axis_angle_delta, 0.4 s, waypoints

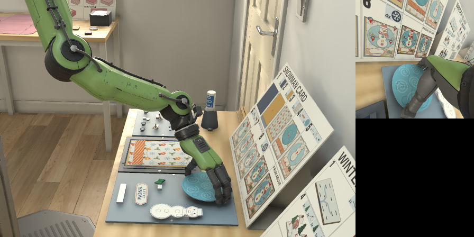R 351 -580 15, -1 -3 -100, 21 -98 2, 96, tips 16 -22 117, 21 115 118, 4 116 120, -13 112 119. Base. Camera -181 -1273 645, 48 76 -45, 85 -53 2

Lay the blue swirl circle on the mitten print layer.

position: 0.0 0.0 1.7; rotation: -0.53 0.66 -0.54 1.9; thumb: -0.2 1.4 0.4; index: -0.1 -0.9 0.3; middle: 0.0 -0.7 0.2; ring: 0.1 -0.1 0.0
base: 0.0 0.0 0.0
